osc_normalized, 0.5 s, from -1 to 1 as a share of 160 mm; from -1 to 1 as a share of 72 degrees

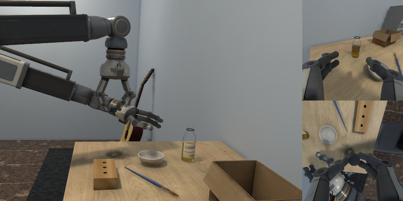R 626 58 178, 0 0 -100, -98 -18 0, 20, tips 0 -17 144, 12 20 146, -12 20 146. L 775 129 99, 80 -54 -26, -55 -83 1, 65, tips 0 42 145, 12 -41 146, -12 -41 146. Camera 562 -820 350, 20 97 -17, 98 -19 6

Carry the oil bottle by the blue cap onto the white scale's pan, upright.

[0.000, -0.001, 0.000, 0.000, 0.000, 0.000, 0.90, 0.000, 0.000, 0.000, 0.000, 0.000, 0.000, 0.000, 0.000, 0.000, 0.236, -0.297, -0.106, -0.001, 0.001, 0.010, -0.04, 0.000, 0.000, 0.000, 0.000, 0.000, 0.000, 0.000, 0.000, 0.000]
